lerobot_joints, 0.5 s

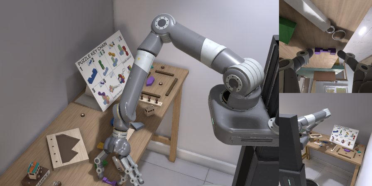R joints 45 76 53 115 100 -20 86, 565 155 25, 19 51 -84, -94 35 0, 66, tips 0 -46 176, 30 124 157, 0 43 178, -30 124 157. Torso joints 871. Base. Camera 408 1078 1164, 3 -80 -60, -100 -4 0
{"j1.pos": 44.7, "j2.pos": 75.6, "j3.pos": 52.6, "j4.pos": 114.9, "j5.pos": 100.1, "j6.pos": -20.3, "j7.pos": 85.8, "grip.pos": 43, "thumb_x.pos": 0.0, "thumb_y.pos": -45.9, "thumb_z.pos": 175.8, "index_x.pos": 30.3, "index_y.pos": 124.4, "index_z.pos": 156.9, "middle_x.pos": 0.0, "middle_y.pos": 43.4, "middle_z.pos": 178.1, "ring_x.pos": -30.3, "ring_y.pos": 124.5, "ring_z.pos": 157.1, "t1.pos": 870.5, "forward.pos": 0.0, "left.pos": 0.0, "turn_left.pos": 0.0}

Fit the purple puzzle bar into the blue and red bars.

{"j1.pos": 44.4, "j2.pos": 75.8, "j3.pos": 52.2, "j4.pos": 114.7, "j5.pos": 99.5, "j6.pos": -20.0, "j7.pos": 86.1, "grip.pos": 28, "thumb_x.pos": 0.0, "thumb_y.pos": -37.6, "thumb_z.pos": 174.9, "index_x.pos": 30.3, "index_y.pos": 121.4, "index_z.pos": 159.9, "middle_x.pos": 0.0, "middle_y.pos": 32.0, "middle_z.pos": 176.3, "ring_x.pos": -30.3, "ring_y.pos": 121.5, "ring_z.pos": 160.1, "t1.pos": 870.5, "forward.pos": 0.0, "left.pos": 0.0, "turn_left.pos": 0.0}
